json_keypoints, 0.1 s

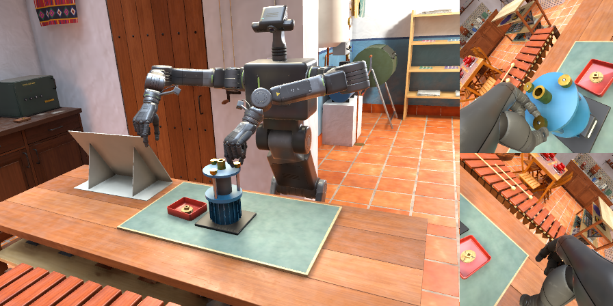R 534 -309 1115, 0 0 -100, 99 15 0, 40, tips 15 9 125, 15 84 126, 6 43 74, -10 40 66, -22 39 59. L 538 47 1068, 0 0 -100, -88 48 0, 9, tips 17 -30 124, 15 -63 125, 6 -45 62, -10 -43 56, -22 -42 51. Base. Camera 1573 611 1519, -82 -47 -33, -47 88 -7
{"right": {"points": [533.9, -309.5, 1234.7, 504.2, -313.7, 1114.7, 563.4, -304.6, 1114.7], "thumb": [15.0, 9.0, 124.6], "index": [15.1, 84.4, 125.6], "middle": [6.1, 43.4, 73.9], "ring": [-9.7, 40.3, 65.7], "little": [-21.7, 39.1, 59.2]}, "left": {"points": [537.0, 46.8, 1187.7, 525.1, 53.9, 1067.6, 550.1, 40.1, 1067.7], "thumb": [17.2, -30.0, 124.1], "index": [15.2, -62.6, 125.3], "middle": [6.2, -44.7, 62.5], "ring": [-10.2, -42.7, 55.8], "little": [-21.9, -42.0, 50.9]}, "base": [0.0, 0.0, 0.000]}

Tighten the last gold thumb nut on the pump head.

{"right": {"points": [533.5, -309.6, 1234.9, 504.2, -313.7, 1114.9, 562.7, -304.7, 1114.9], "thumb": [14.9, 8.9, 124.3], "index": [15.1, 84.5, 125.6], "middle": [6.1, 43.4, 74.1], "ring": [-9.8, 40.3, 65.1], "little": [-21.4, 39.7, 59.2]}, "left": {"points": [536.5, 47.1, 1188.6, 528.1, 51.6, 1068.6, 545.6, 42.1, 1068.7], "thumb": [15.9, -47.1, 119.1], "index": [17.8, -44.4, 119.5], "middle": [6.1, -44.7, 62.4], "ring": [-10.4, -42.9, 55.6], "little": [-21.3, -41.3, 50.9]}, "base": [0.0, 0.1, 0.000]}
